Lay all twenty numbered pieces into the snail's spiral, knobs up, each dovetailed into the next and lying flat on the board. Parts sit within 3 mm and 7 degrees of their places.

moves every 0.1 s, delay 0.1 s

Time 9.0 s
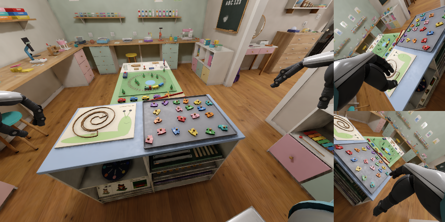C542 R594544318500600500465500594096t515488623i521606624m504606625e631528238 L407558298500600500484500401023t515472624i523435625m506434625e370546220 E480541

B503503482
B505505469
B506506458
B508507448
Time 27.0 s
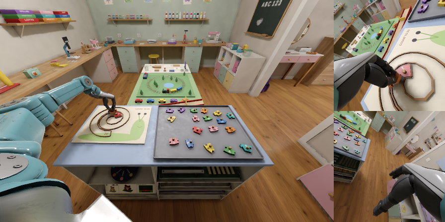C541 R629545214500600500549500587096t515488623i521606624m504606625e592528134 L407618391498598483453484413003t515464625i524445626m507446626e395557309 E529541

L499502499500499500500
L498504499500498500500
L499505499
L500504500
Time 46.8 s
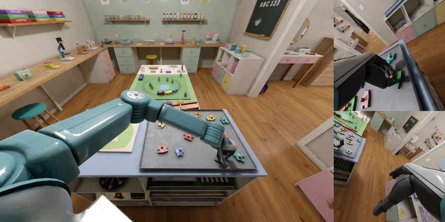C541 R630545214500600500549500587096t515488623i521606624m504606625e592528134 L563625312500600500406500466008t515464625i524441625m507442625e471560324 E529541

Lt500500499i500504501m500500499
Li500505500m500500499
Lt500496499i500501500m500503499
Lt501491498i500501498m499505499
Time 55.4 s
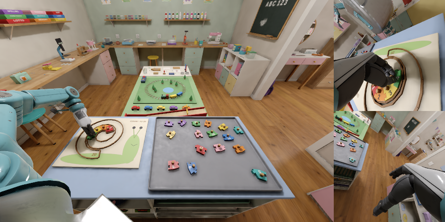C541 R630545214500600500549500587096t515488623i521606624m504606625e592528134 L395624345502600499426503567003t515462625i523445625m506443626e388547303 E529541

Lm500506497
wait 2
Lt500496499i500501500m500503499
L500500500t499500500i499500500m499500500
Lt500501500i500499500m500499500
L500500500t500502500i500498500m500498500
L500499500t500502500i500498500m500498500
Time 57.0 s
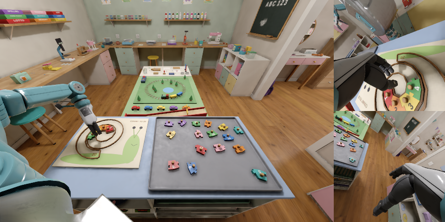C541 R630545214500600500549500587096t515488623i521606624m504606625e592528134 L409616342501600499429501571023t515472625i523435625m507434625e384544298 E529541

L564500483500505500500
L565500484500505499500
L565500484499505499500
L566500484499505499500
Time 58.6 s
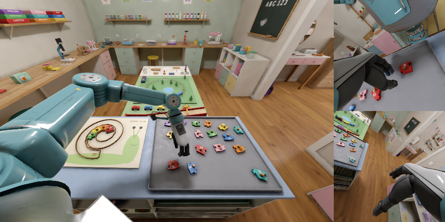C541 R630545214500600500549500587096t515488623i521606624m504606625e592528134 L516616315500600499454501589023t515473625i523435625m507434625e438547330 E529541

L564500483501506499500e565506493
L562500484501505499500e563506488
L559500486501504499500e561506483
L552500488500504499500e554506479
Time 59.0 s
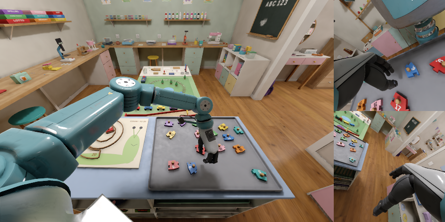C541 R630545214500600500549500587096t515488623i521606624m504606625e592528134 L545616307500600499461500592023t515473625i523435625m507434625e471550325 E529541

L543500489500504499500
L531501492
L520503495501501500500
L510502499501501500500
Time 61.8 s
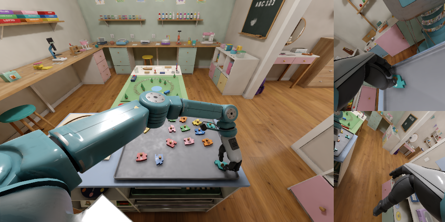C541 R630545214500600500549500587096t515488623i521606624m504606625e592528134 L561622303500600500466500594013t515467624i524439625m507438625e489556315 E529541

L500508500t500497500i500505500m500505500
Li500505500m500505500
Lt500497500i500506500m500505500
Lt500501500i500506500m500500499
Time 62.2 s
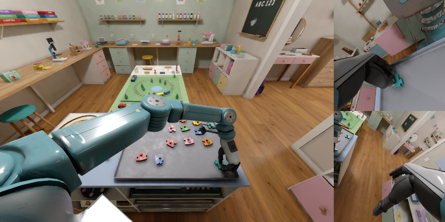C541 R630545214500600500549500587096t515488623i521606624m504606625e592528134 L561625303500600500466500594006t515465624i524444626m507443626e489559314 E529541

Lt500498499i499501499m500501499
Lt501493498i499501498m500503498
Lt501493498i499500499
Lt501495499m500502500
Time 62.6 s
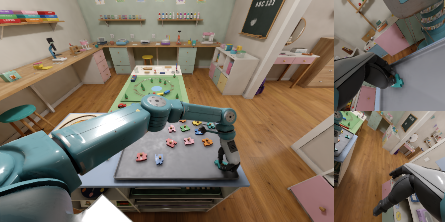C541 R630545214500600500549500587096t515488623i521606624m504606625e592528134 L561625303500600500466500594004t515464624i524446625m507444625e489559314 E529541

L500499500
L500491500t500496499
L498482501500499500500
L487476504500495500500e478482518
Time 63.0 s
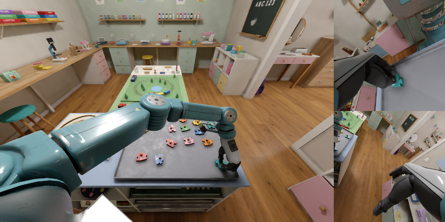C541 R630545214500600500549500587096t515488623i521606624m504606625e592528134 L560621303500600500465500594005t515464624i524445626m507443626e488557316 E529541

L473476506499489500500e460479528
L456483510498483501500e440482532
L444492512498479501500t500495499m499503498e427486529
L437498514498477500500i499503499m499504498e420488521
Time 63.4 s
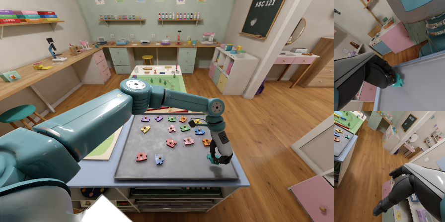C541 R630545214500600500549500587096t515488623i521606624m504606625e592528134 L547614306499600499449500586005t515464624i524445626m507444626e474550325 E529541

L436499513498476500500t500494498e419488512
L435499513498476500500e421489502
L436500513498476501500m500503499e423491494
L436500513498477500500e424492485
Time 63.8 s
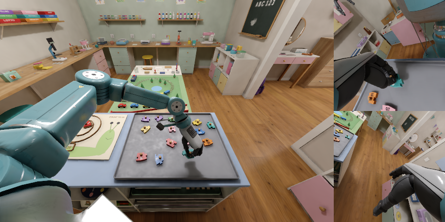C541 R630545214500600500549500587096t515488623i521606624m504606625e592528134 L518614313501600497420502560004t515464624i524445625m506444625e432544329 E529541

L436501513497477500500e425495477
L436500514498476500500e429496469
L436501513498476501500
L436500513498476500500
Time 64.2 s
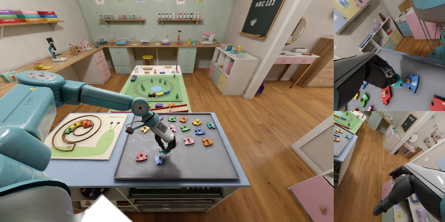C541 R630545214500600500549500587096t515488623i521606624m504606625e592528134 L491614318503600495404504529004t515464624i524445625m506444625e402543317 E529541

L436500514498476500500
L435500514499476500500
L436500514499476500500
L436501513499476500500
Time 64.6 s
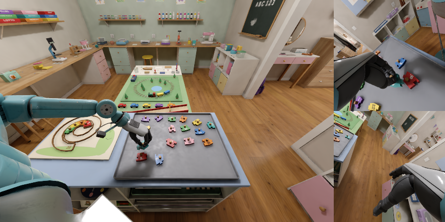C541 R630545214500600500549500587096t515488623i521606624m504606625e592528134 L465614324506600494400506494004t515464624i524445625m506444625e380545292 E529541

L436500514499476500500e474506442
L435500514499476499500e481506443
L436500513499476499500t500495499i500502499e487507448
L436501513499476499500t500496499
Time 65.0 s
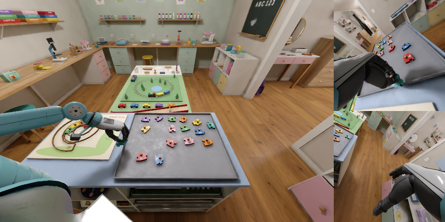C541 R630545214500600500549500587096t515488623i521606624m504606625e592528134 L438614329510599495408507460004t515464624i524445625m506444625e371547269 E529541

L436500514499476499500
L436500514500476499500t500494498
L436500513500476500500
L436501513500476500500
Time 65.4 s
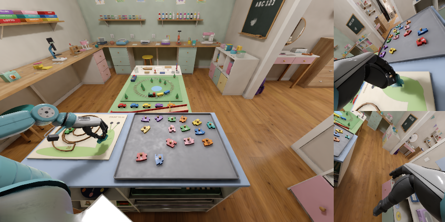C541 R630545214500600500549500587096t515488623i521606624m504606625e592528134 L415614334513599498425508435004t515464624i524446625m506444625e370548257 E529541

L436500513500476499500e501506484
L436500513500476499500
L437500513500476499500
L439500513500477499500
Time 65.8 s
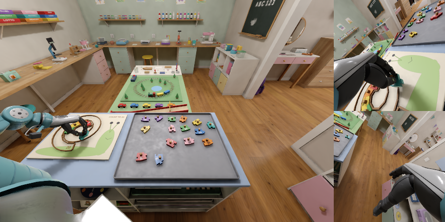C541 R629545214500600500549500587096t515488623i521606624m504606625e592528134 L385614340515599503455509411004t515464624i524445625m506444625e370550250 E529541

L442501512501478499500
L451503511501481500500
L461507508501485500500
L475511505500490500500
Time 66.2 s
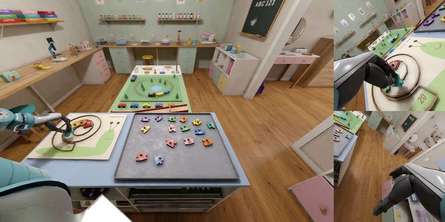C541 R629545214500600500549500587096t515488623i521606624m504606625e592528134 L364615345515599508481510402004t515464624i524445625m506444625e370551253 E529541

L487512503501495499500
L496508502501498500500
L499503501
hold
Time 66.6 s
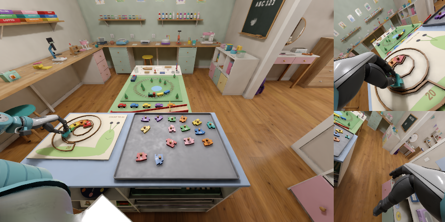C541 R629545214500600500549500587096t515488623i521606624m504606625e592528134 L360618346515598509486511402004t515464624i524445625m506444625e371554254 E529541

hold
L500502499500501500500
L500504498501502500500
L499505499
L499504500
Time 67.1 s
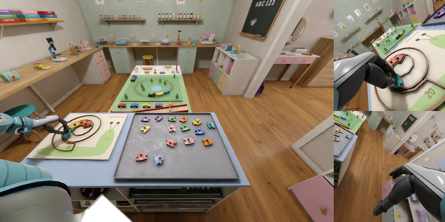C541 R629545214500600500549500587096t515488623i521606624m504606625e592528134 L360619345515598510485512402004t515464624i524445625m506444625e371555254 E529541

L499503501500501500500
L499502502
L500501502500502500500
L501500501
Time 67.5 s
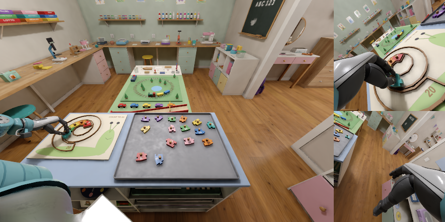C541 R629545214500600500549500587096t515488623i521606624m504606625e592528134 L360621346515598510483512402004t515463624i524445625m506444625e371556255 E529541

L502500501500501500500
L502500501
L502501501
L501502500
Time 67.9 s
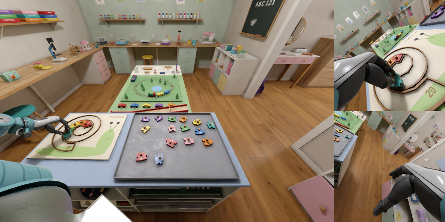C541 R629545214500600500549500587096t515488623i521606624m504606625e592528134 L360621346515598509482512402004t515463624i524445625m506444625e371556255 E529541

L501503500500500504500
L502503499500500507500
L502502499499500507500
L500501499498500504500
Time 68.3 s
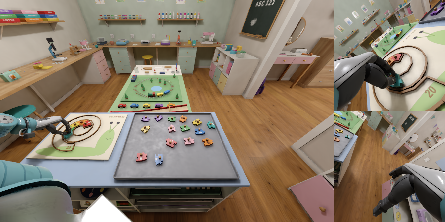C541 R629545214500600500549500587096t515488623i521606624m504606625e592528134 L361622346510599509481511402004t515463624i524445625m506444625e371555255 E529541

L500501500497501503500
L500501500497501503500
L501502501496500504500
L501503501495500504500t499495498m500504498
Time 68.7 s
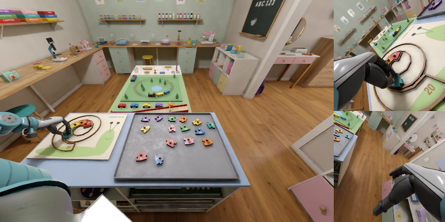C541 R629545214500600500549500587096t515488623i521606624m504606625e592528134 L361622346505600506480507402004t515463624i524445625m506444625e370552256 E529541

L502504501496500503500
L502505501498500502500
hold
hold
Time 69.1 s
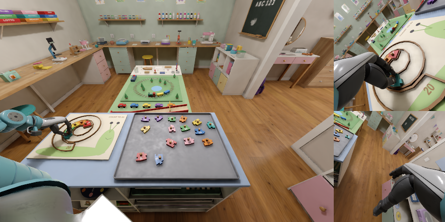C541 R629545214500600500549500587096t515488623i521606624m504606625e592528134 L361624346501600501480501402004t515464624i524445625m506444625e370549259 E529541

hold
Lt499496499i500501500m500502499
L500500500t500499500m500501500
Lt500501500i500499500m500499500
L500499500t500501500i500498500m500499500
L500498500t500502500i500497500m500498500
L500496500t500502500i500497500m500497500
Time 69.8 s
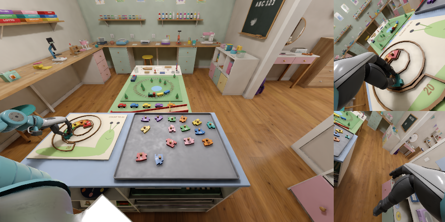C541 R629545214500600500549500587096t515488623i521606624m504606625e592528134 L361623346500600501480501402007t515465624i524444625m506443625e370548259 E529541

L500492500t500506500i500493500m500493500
L502487500500501500500i500492500m500492500
L513483497500504500500i500493500
L526481493500509500500
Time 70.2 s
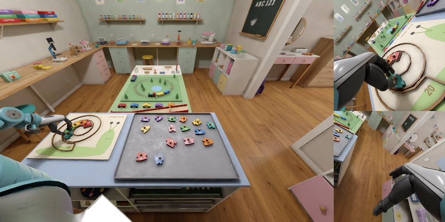C541 R629545214500600500549500587096t515488623i521606624m504606625e592528134 L363618346500600501478501403021t514471624i524436625m506435625e370546257 E529541

L541487489500514500500
L552495486500518500500
L560499485500520500500
L562500484499521500500
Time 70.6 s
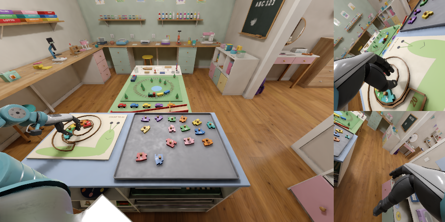C541 R629545214500600500549500587096t515488623i521606624m504606625e592528134 L383615340500600501456501410022t515472624i524434625m506434625e370543252 E529541

L562500484499521499500
L562501484500522499500e500502506
L562501484500522499500e500503511
L562500484500521499500e500500516
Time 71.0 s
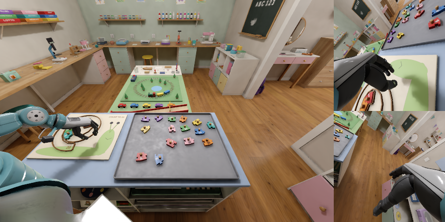C541 R629545214500600500549500587096t515488623i521606624m504606625e592528134 L406615334500600501433500426022t515472624i524434625m506434625e370542253 E529541

L562500484499521499500e500498521
L562500484499521500500e502499529
L561500484500521500500e504502533
L561499484500521499500
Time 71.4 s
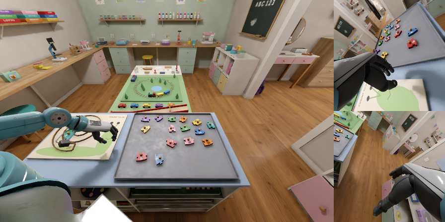C541 R630545214500600500549500587096t515488623i521606624m504606625e592528134 L432616328500600500414500449022t515472624i524434625m506434625e370542262 E529541

L562500484500521499500
L562500484500521500500
L562500484500521500500
L561500484500521499500
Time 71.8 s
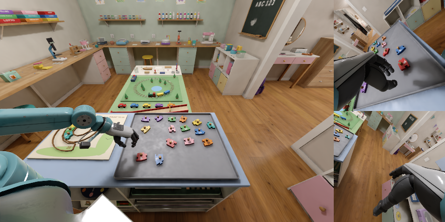C541 R630545214500600500549500587096t515488623i521606624m504606625e592528134 L461616320500600500402500481022t515472624i524434625m506434625e377543287 E529541

L559500485499520499500
L555500485499519500500
L548500487500516500500e538504544
L540501489501513499500e534502534
